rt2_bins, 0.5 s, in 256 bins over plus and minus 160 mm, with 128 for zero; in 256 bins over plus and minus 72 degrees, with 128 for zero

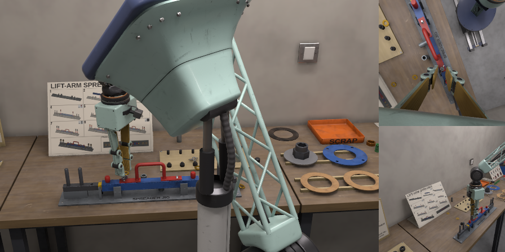R 730 49 112, -1 -2 -100, -53 85 -1, 27. Base. Camera -490 549 869, 77 -48 -42, -53 -85 0

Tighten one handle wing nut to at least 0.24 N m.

0 129 129 128 128 138 209 215 128 128 128
